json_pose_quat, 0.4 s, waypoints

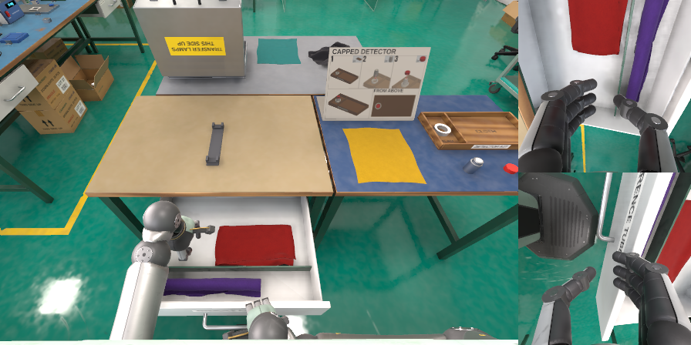R 213 -7 750, 20 5 -98, 94 28 20, 25, tips 0 -22 145, 23 20 147, 0 21 146, -23 20 146. L 415 212 817, 17 0 -99, -99 0 -17, 25, tips 0 22 145, 23 -20 147, 0 -20 146, -23 -20 147. Base. Head 0 52. Camera 127 0 1524, 62 0 -78, 0 -100 0
{"right": {"position": [0.213, -0.007, 0.750], "rotation": [0.065, 0.596, 0.796, 0.079], "gripper": 0.025, "thumb": [0.000, -0.022, 0.145], "index": [0.023, 0.020, 0.147], "middle": [0.000, 0.021, 0.146], "ring": [-0.023, 0.020, 0.146]}, "left": {"position": [0.415, 0.212, 0.817], "rotation": [0.059, -0.704, 0.705, -0.059], "gripper": 0.025, "thumb": [0.000, 0.022, 0.145], "index": [0.023, -0.020, 0.147], "middle": [0.000, -0.020, 0.146], "ring": [-0.023, -0.020, 0.147]}, "base": [0.000, 0.000, 0.000], "head": [-0.002, 0.901]}

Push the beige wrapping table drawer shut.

{"right": {"position": [0.225, -0.006, 0.706], "rotation": [0.080, 0.643, 0.756, 0.092], "thumb": [0.000, -0.022, 0.144], "index": [0.023, 0.021, 0.146], "ring": [-0.023, 0.021, 0.147]}, "left": {"thumb": [0.000, 0.022, 0.144], "index": [0.023, -0.021, 0.146], "ring": [-0.023, -0.021, 0.146]}}
